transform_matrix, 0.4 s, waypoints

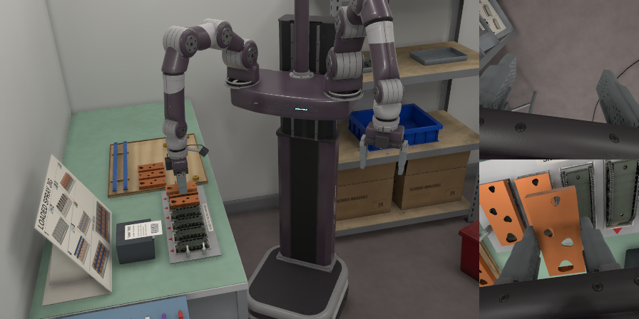R 404 -272 106, -1 -1 -100, 81 59 -1, 47. L 375 384 292, 0 0 -100, 0 100 0, 94. Base. Camera 1686 585 1031, -79 -39 -48, -42 91 -5
right matrix: -0.588 0.809 -0.010 0.404 0.809 0.588 -0.006 -0.272 0.001 -0.012 -1.000 0.106; gripper: 0.047
left matrix: -1.000 0.000 -0.002 0.375 0.000 1.000 0.001 0.384 0.002 0.001 -1.000 0.292; gripper: 0.094
base: 0.000 0.000 0.000

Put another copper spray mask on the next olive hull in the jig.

right matrix: -0.588 0.809 -0.005 0.427 0.809 0.588 0.001 -0.246 0.003 -0.003 -1.000 0.058; gripper: 0.037
left matrix: -1.000 0.000 -0.001 0.375 0.000 1.000 0.001 0.384 0.001 0.001 -1.000 0.292
